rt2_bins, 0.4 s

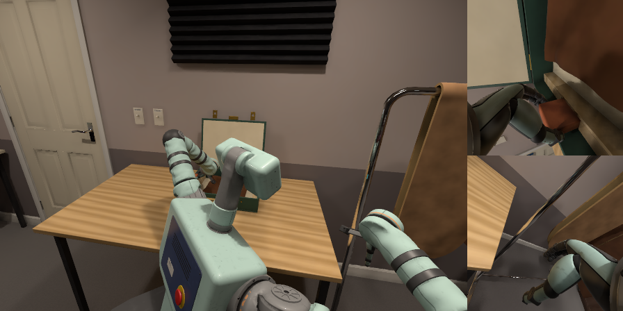R 524 -188 181, 9 2 -100, 96 26 9, 70, tips 13 -2 105, 18 80 105, 4 81 105. L 292 712 88, -56 48 -67, -64 -77 -2, 53, tips 13 -6 105, 17 -72 105, 3 -72 105. Base. Camera -102 -437 703, 46 81 -37, 87 -49 1

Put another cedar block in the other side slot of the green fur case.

0 128 128 128 128 128 128 33 128 128 128 128 128 128 128 128 128 129 129 114 122 127 128 133 128 128 128 128 128 128 128 128 128 128 128 128
